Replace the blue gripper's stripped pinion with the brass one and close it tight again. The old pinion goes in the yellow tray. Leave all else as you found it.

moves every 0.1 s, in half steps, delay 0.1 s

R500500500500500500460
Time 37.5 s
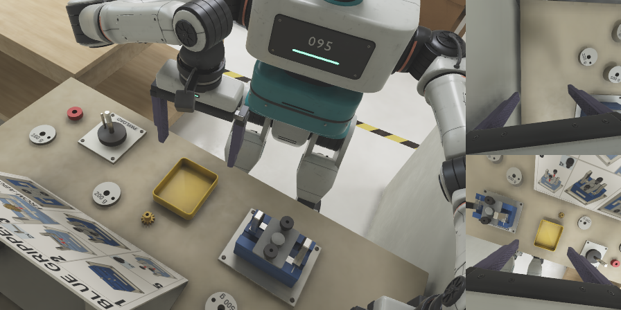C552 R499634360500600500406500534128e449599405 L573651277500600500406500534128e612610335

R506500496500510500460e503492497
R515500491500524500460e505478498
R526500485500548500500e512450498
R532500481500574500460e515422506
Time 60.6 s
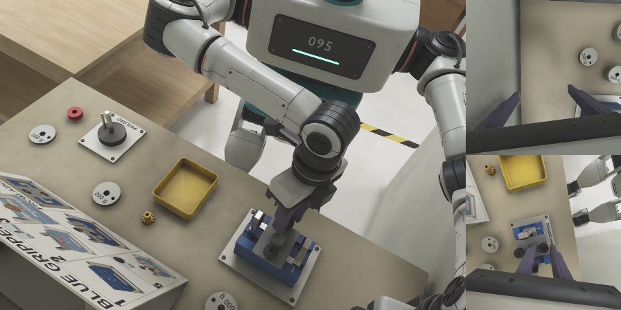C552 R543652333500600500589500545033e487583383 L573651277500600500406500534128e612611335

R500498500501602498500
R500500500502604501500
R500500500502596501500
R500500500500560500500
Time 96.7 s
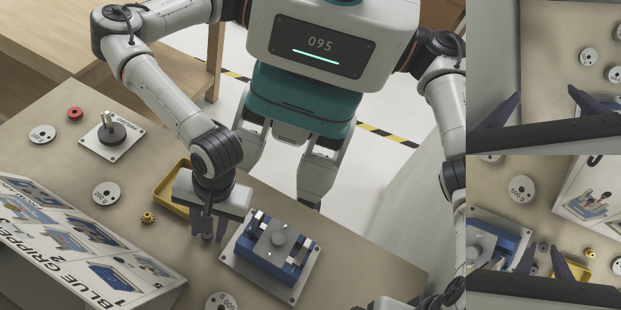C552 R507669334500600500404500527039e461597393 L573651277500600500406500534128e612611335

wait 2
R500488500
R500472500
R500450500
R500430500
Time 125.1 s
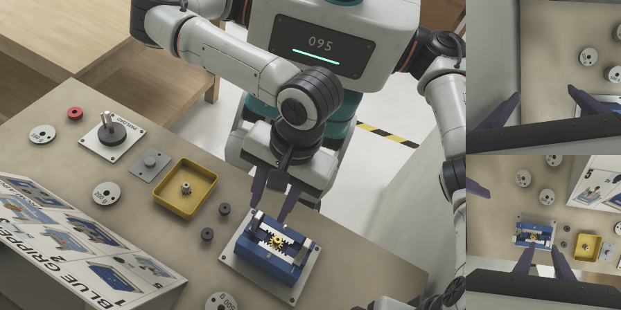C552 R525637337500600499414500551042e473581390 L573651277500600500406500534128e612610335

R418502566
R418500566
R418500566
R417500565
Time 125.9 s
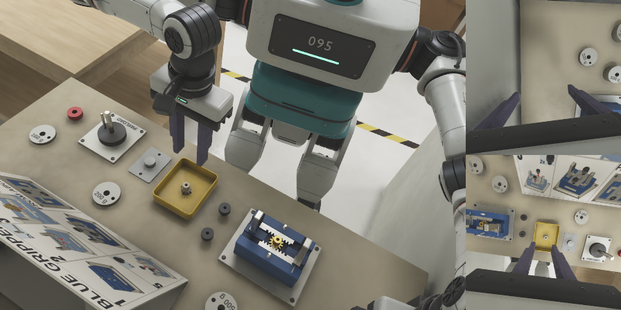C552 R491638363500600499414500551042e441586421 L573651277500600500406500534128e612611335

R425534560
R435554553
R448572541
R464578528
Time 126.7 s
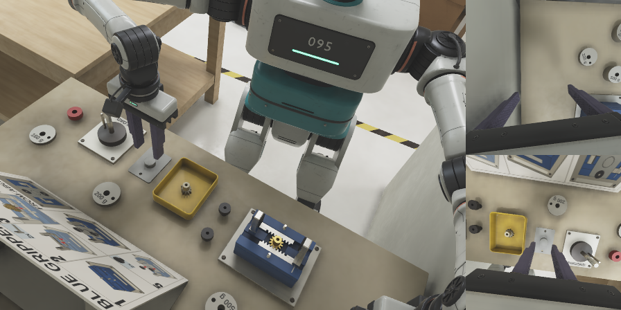C552 R472661378500600500414500551042e432599441 L573651277500600500406500534128e612610335

R500506500e499500502
Re500500500
hold
hold
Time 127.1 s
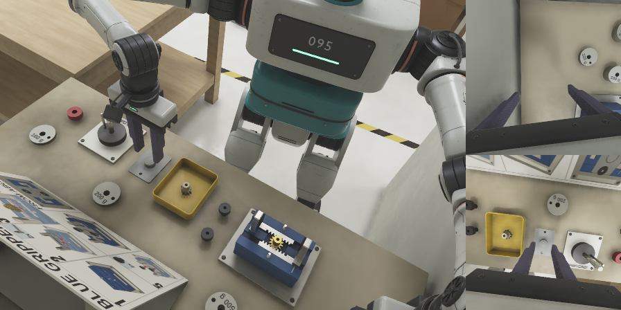C552 R472663378500600500414500552042e432599442 L573651277500600500406500534128e612610335

hold
R500512500
R500522500
R500530500
R500532500
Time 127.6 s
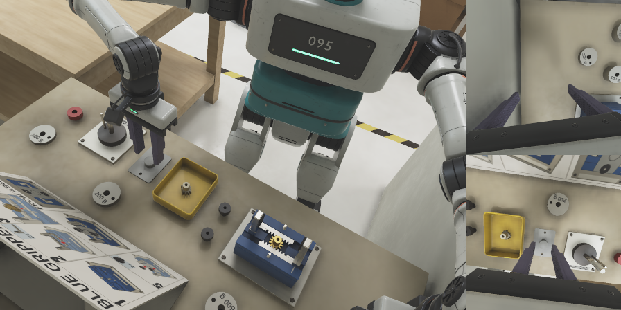C552 R472666378500600500414500551042e432601441 L573651277500600500406500534128e612610335

R500526500
R500518500
hold
hold
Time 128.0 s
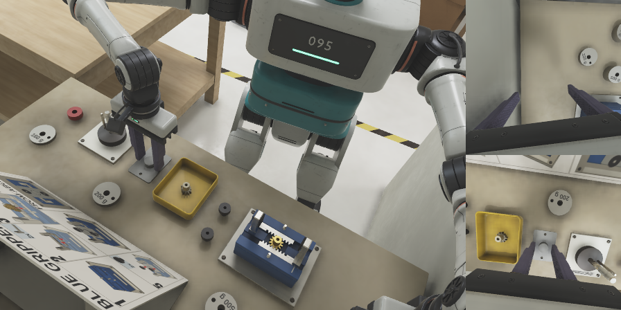C552 R472671378500600500414500552042e432602441 L573651277500600500406500534128e612610335

hold
R500500500498498499494
hold
R500500500500500500500
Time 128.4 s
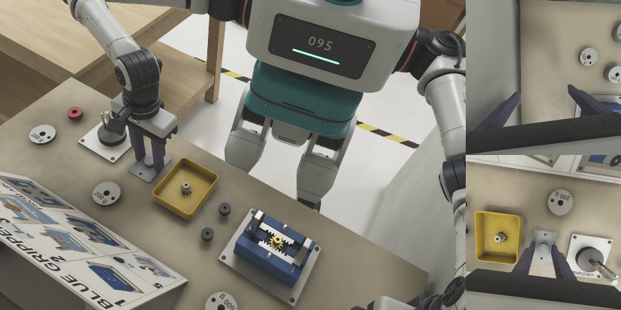C552 R472671378500600500414500551036e432602442 L573651277500600500406500534128e612610335

hold
R500500500500500500494
hold
R500500500500500500494
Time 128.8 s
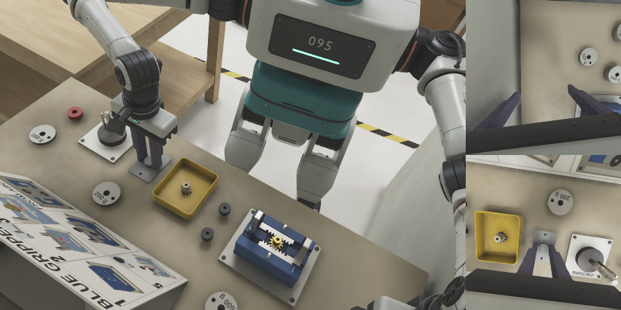C552 R472671378500600500414500551030e432602442 L573651277500600500406500534128e612610335

hold
R500500500500500500494
hold
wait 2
R500488500
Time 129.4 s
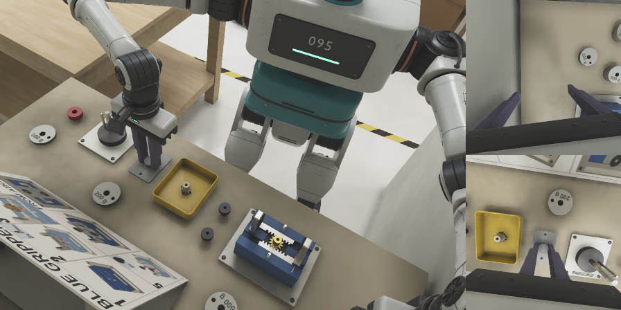C552 R472671378500600500414500551025e432602442 L573651277500600500406500534128e612610335

R500472500
R503448497
R506430496
R514414488e507466477
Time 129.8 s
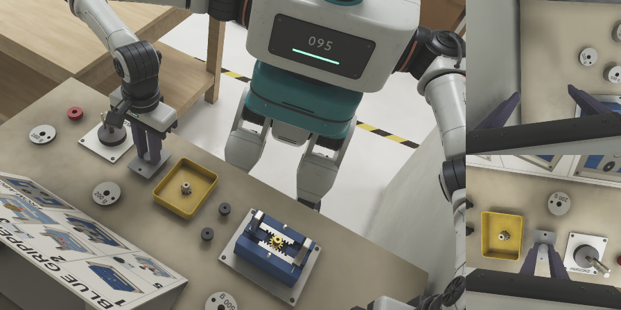C552 R473661377500600499414501551025e432599441 L573651277500600500406500534128e612610335

R524408480e514456462
R539414469e521452444
R551428461
R564446451
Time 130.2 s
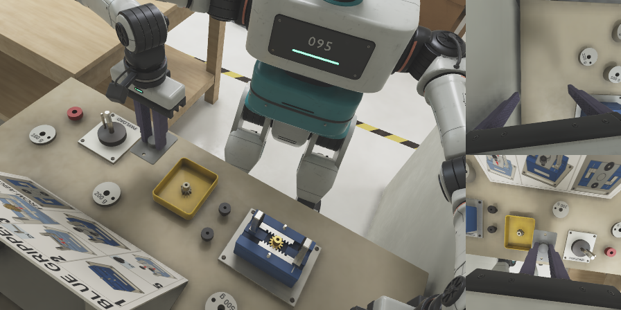C552 R479644372500600500414500551025e437590430 L573651277500600500406500534128e612610335

R571462443
R576478438
R580490438
R581498436e558480424
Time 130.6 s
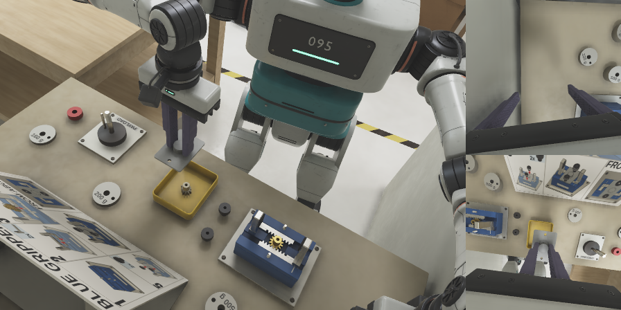C552 R495636360500600500414500551025e447584412 L573651277500600500406500534128e612611335

R581500436e562482428
R581500436e565488432
R578502437e570492436
R578502437
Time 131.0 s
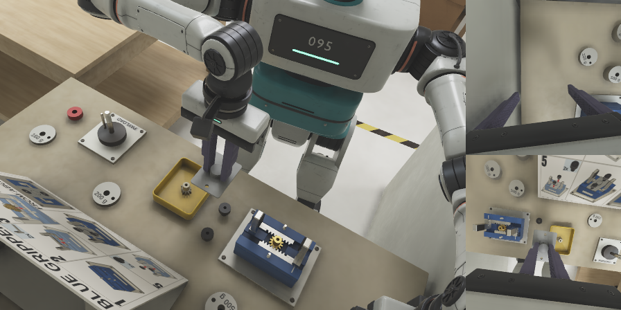C552 R513636347500600501414499551025e463581397 L573651277500600500406500534128e612611335

R579500435
R579502435
R578506437
R563520448
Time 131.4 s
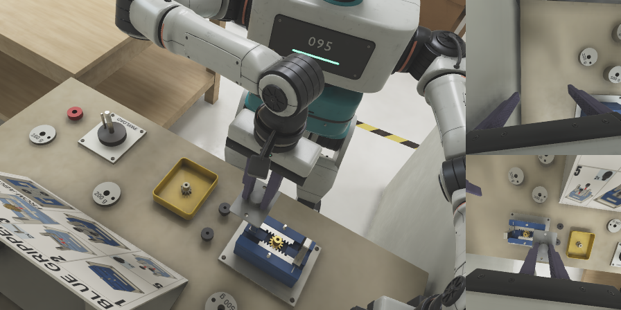C552 R531637333500600501414500551025e482581385 L573651277500600500406500534128e612611335

R544534462
R522548479
R508554492
R499542497
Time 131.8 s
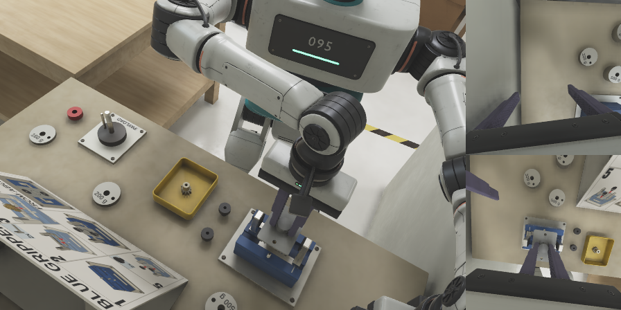C552 R540645327500600500414500551025e489586381 L573651277500600500406500534128e612611335

R498524499
R500510500
hold
hold
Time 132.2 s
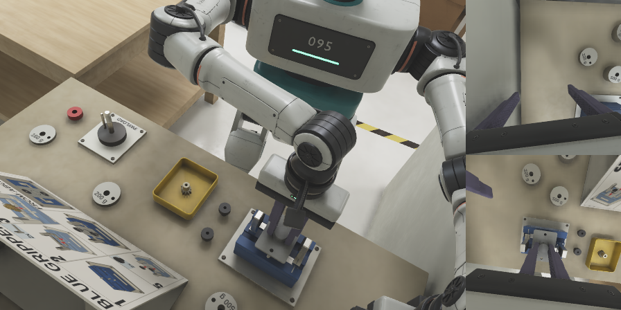C552 R540650326500600500414500551025e488588381 L573651277500600500406500534128e612611335

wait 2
R500502500
R498504499
R497508501502498501500
R499510502
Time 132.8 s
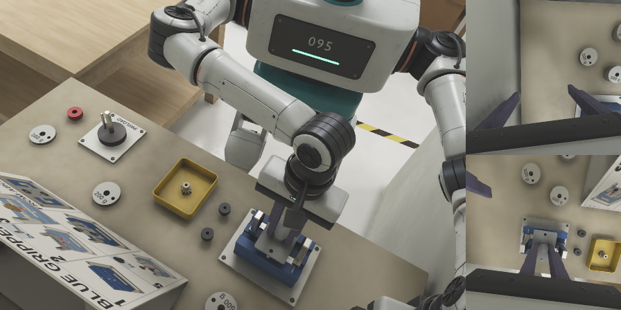C552 R539651326500600500414500550025e488588381 L573651277500600500406500534128e612611335

R502510501500500500500
R500510500
R498510499
R500510500
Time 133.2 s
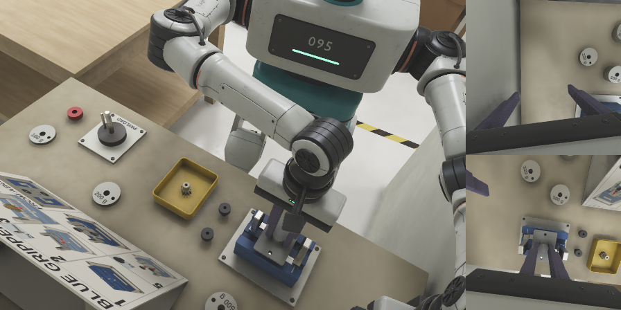C552 R539653326500600500414500550025e488589381 L573651277500600500406500534128e612611335

R500510500
R500510500
R500510500
R500510500
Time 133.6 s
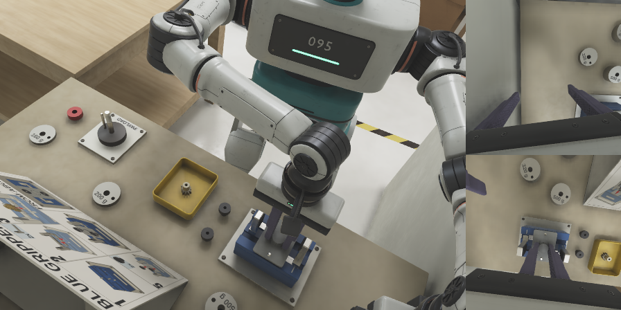C552 R540655326500600500414500550025e487591381 L573651277500600500406500534128e612611335

R500508500
hold
hold
R500500500
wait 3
R500500500500500500515
R500500500500500500511
hold
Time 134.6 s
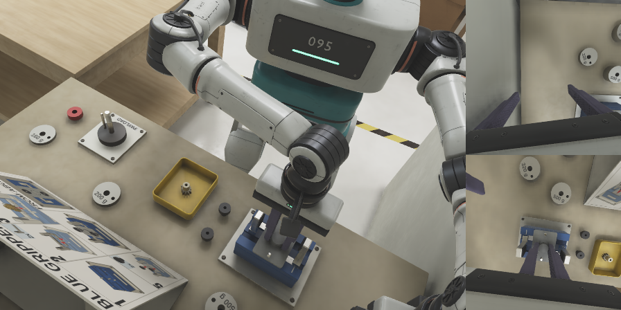C552 R539656327500600500414500550025e487591381 L573651277500600500406500534128e612611335

hold
hold
hold
hold
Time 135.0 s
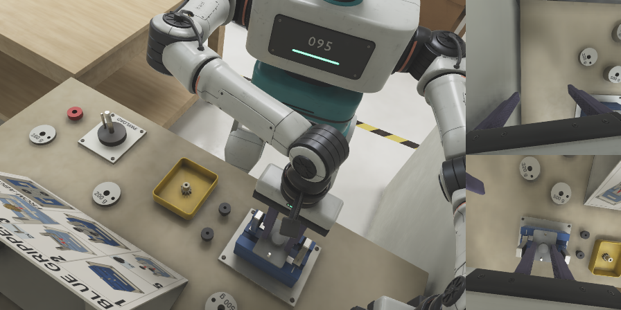C552 R539656327500600500414500550036e487591381 L573651277500600500406500534128e612611335

R500490500
R500478500500500500506
R500454500
R497430501
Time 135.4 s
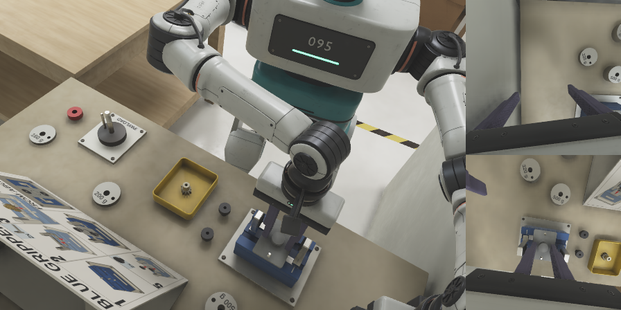C552 R539653327500600500414500551036e488588381 L573651277500600500406500534128e612611335

R478430506500496500500
R450446512500490500500
R423466518500480500500
R404486523502474501500
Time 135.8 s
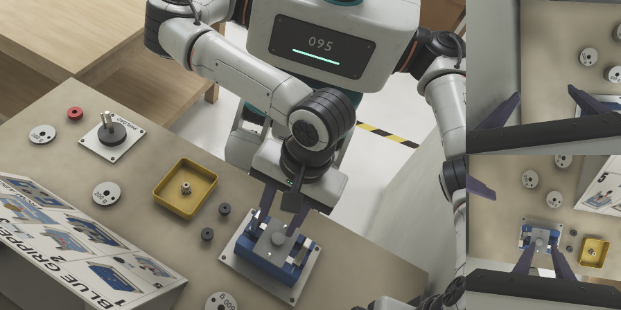C552 R532639328500600500411500546042e481583385 L573651277500600500406500534128e612611335

R399508525502472501500
R401524524500474500500
R425548519500482500500
R456572512502490501500
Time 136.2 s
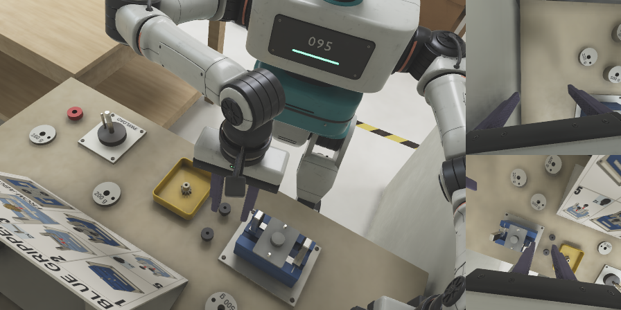C552 R509644333500600499403501526042e464588393 L573651277500600500406500534128e612611335

R481580505
R493574501e488530502
R500554500500500500500e496518498
R500532500
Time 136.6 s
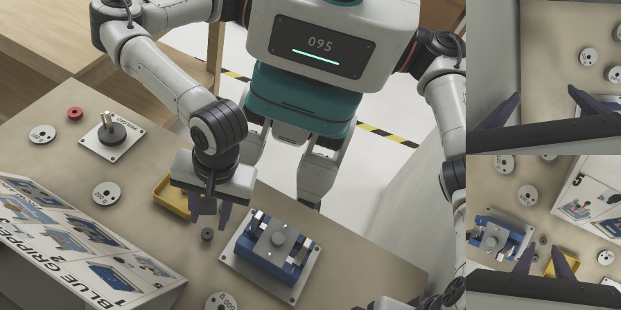C552 R506658334500600500403500524042e461594393 L573651277500600500406500534128e612611335

R500514500
R500506500
hold
hold
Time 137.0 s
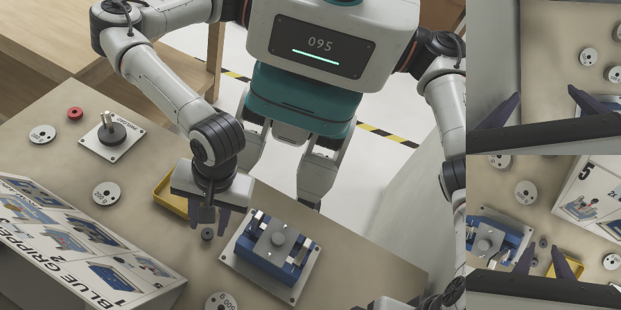C552 R507661334500600500403500524042e461595393 L573651277500600500406500534128e612611335

hold
R500508500
R501520498
R501528498
R500528500
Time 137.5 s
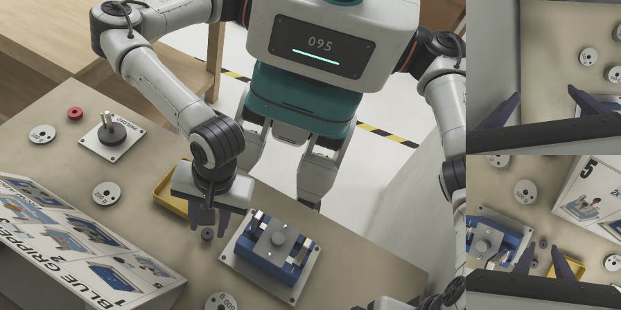C552 R507664334500600500403500524042e461597393 L573651277500600500406500534128e612611335

R500524500
R500518500
hold
hold
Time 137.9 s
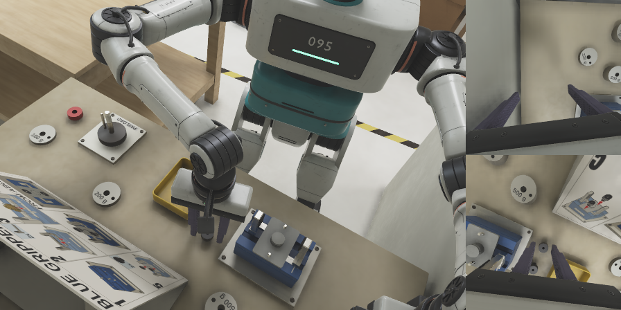C552 R507669334500600500403500524042e461599393 L573651277500600500406500534128e612611335

R500500500500500500494
hold
hold
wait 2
R500500500500500500494
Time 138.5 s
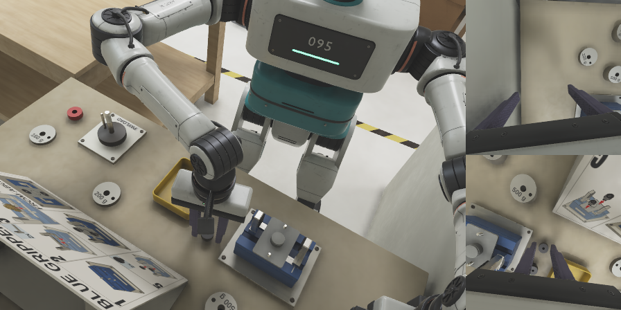C552 R507669334500600500403500524036e461599393 L573651277500600500406500534128e612611335

hold
R500500500500500500494
hold
R500500500500500500494
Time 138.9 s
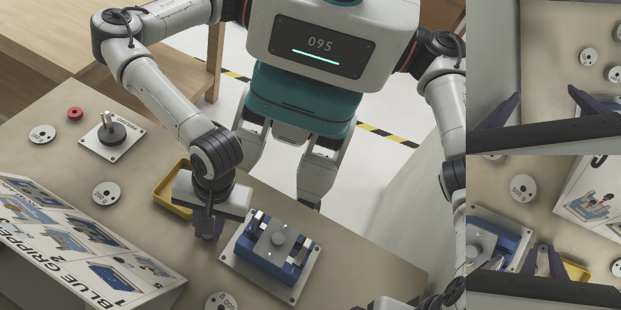C552 R507669334500600500403500524025e461599393 L573651277500600500406500534128e612611335

hold
hold
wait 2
R500488500
R500474500
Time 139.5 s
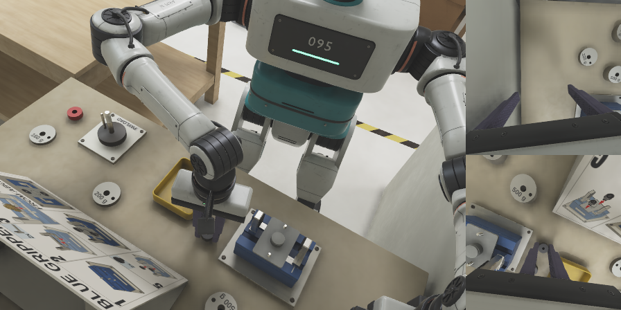C552 R507668334500600500403500524024e461599393 L573651277500600500406500534128e612611335

R503452497500496500500
R508434490500490500500
R520424478500482500500
R535426467500478500500
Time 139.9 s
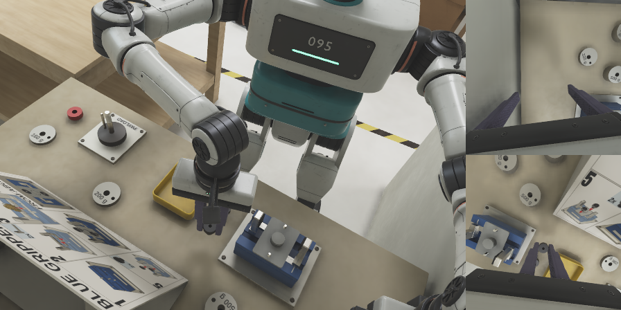C552 R509655331500600500401500517024e464593392 L573651277500600500406500534128e612611335

R552438459499476502500
R567454454499476502500
R579474457500476500500
R584488464498476499500
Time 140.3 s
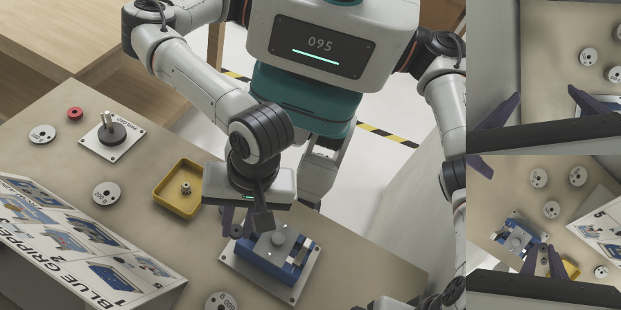C552 R526644321500600501400500496024e481588383 L573651277500600500406500534128e612611335

R572504478497480501500
R553516487497486501500
R526522494498492499500
R508518497
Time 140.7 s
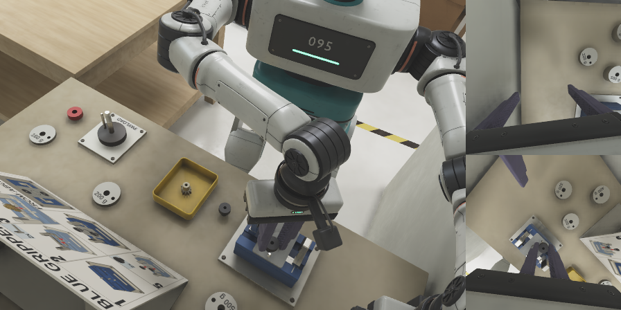C552 R535647319499600500401499487024e492590380 L573651277500600500406500534128e612611335

R500510500
hold
hold
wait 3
R500504500
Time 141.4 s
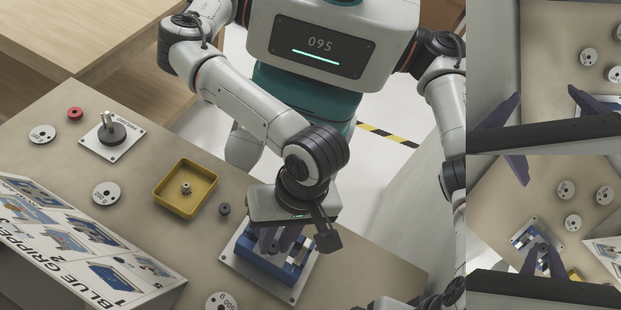C552 R535648319500600500401500487024e491590380 L573651277500600500406500534128e612611335

R500506500
R500508500
R500508500
R500510500
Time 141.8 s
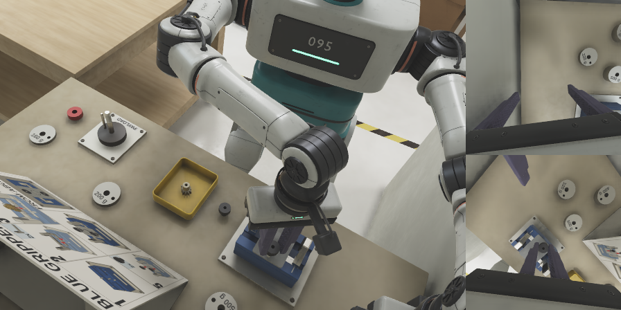C552 R535650319500600500401500487024e491591380 L573651277500600500406500534128e612611335

R500510500
R500508500
R500508500
R500508500
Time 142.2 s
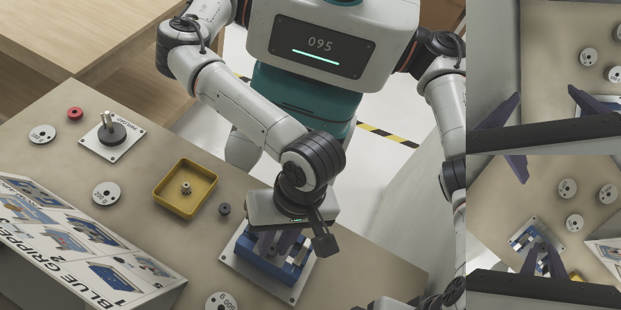C552 R535652319500600500401500487024e491592379 L573651277500600500406500534128e612611335

R500506500
R500504500
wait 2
R500504500501514498500
R500504500501532498500
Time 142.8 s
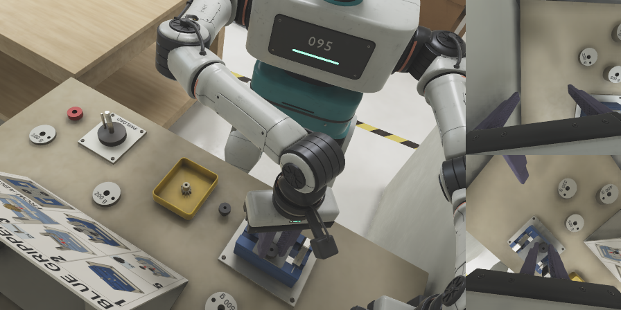C552 R535652319500600500401500488024e491592379 L573651277500600500406500534128e612611335

R500504500502562501500
R500504500502590501500
R500504500500602500500e499492502
R500504500500606500500
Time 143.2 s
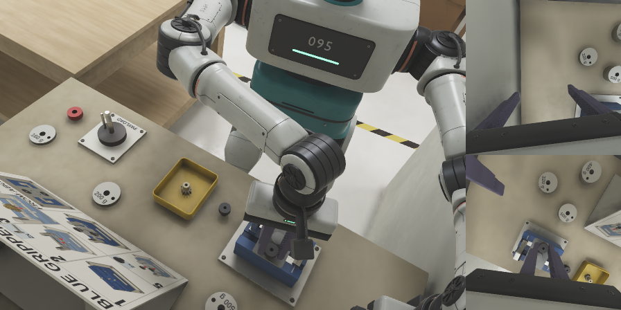C552 R535652319500600500408500540024e491591379 L573651277500600500406500534128e612610335

R500504500500606500500
R500504500500606500500
R499504502501606498500
R499504502500606500500
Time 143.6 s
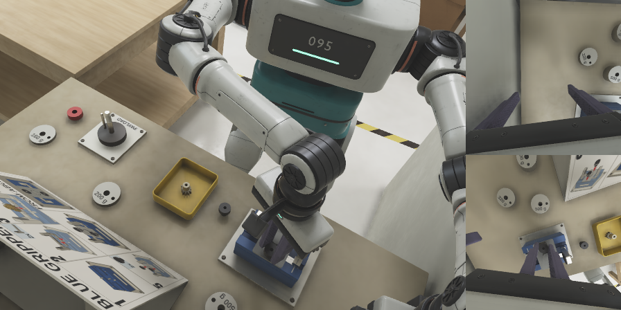C552 R535652319500600500464500593024e491590380 L573651277500600500406500534128e612611335

R499504502502606501500
R499504502502606501500e503488503
R499504502500606500500
R499504502500604500500
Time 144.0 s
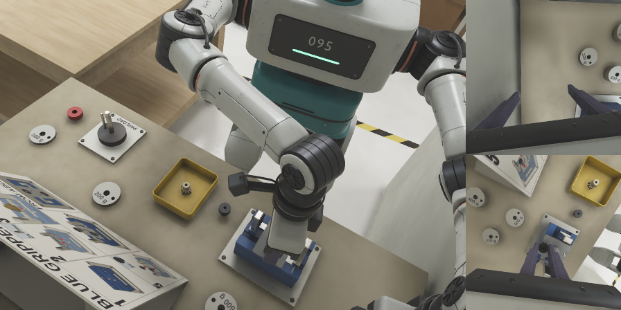C552 R535652319500600500541500591024e491588380 L573651277500600500406500534128e612610335

R499504502502604501500
R499504502502606501500
R499504502502606501500
R501504503500606500500
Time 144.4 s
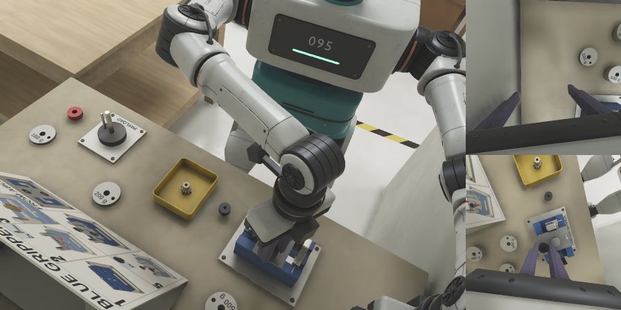C552 R535652319500600500594500535024e492586381 L573651277500600500406500534128e612610335

R501504503500606500500
R501504503503606499500
R501504503503606499500
R501504503500606500500
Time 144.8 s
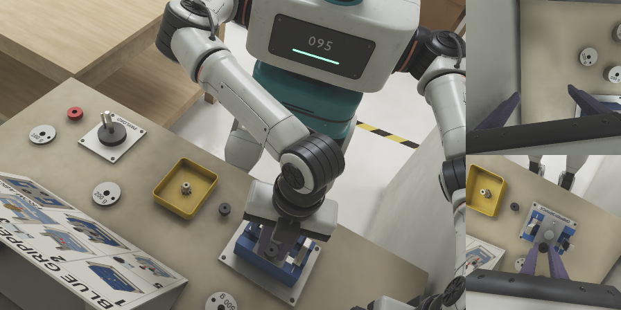C552 R535652319500600500590500457024e493584381 L573651277500600500406500534128e612610335

R501504503500604500500e505484504
R501504503503604499500
R501504503503606499500
R501504503502606501500
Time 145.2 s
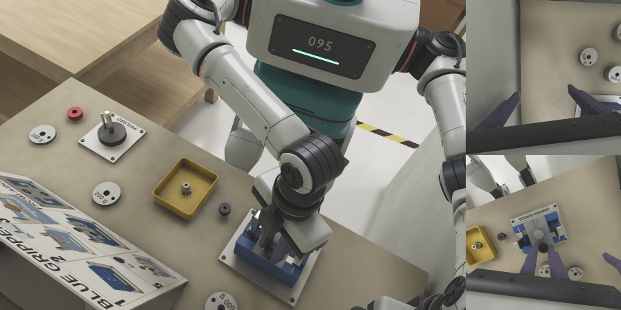C552 R535652319500600500533500406024e494581382 L573651277500600500406500534128e612611335

R501504503502606501500
R501504503502598501514
R502504501502560501509
R502504501500522500500
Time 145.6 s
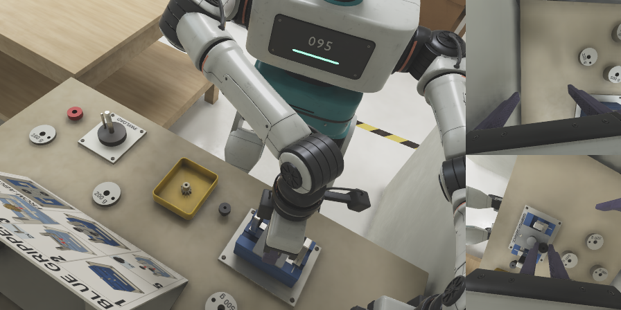C552 R535652319500600500462500407024e495579382 L573651277500600500406500534128e612610335

hold
hold
hold
R500498500500498500500
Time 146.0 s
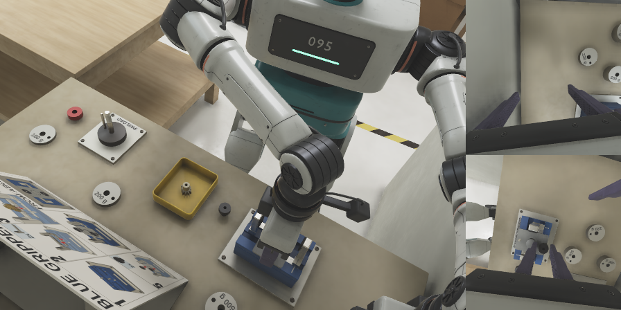C552 R535653319500600500458500409033e495579382 L573651277500600500406500534128e612611335

R500498500500488500500
R500496500500472500500
R500498500500440500500
R500500500500410500500
